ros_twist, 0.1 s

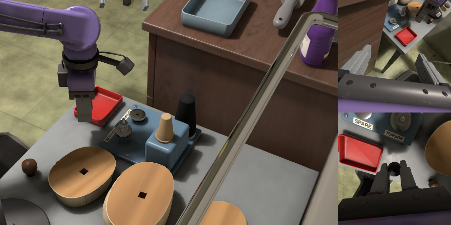R 484 52 75, 0 0 -100, 68 -74 0, 25. L 351 321 158, 58 -59 -56, -64 -76 14, 94. Camera 1088 -497 838, -42 59 -68, 78 62 6

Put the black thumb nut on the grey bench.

right_twist: {linear: {x: -0.047, y: -0.018, z: -0.120}, angular: {x: -0.01, y: -0.02, z: -0.27}}
right_gripper: {position: 0.000}
left_twist: {linear: {x: 0.000, y: 0.000, z: 0.000}, angular: {x: 0.00, y: 0.00, z: 0.00}}
left_gripper: {position: 0.094}
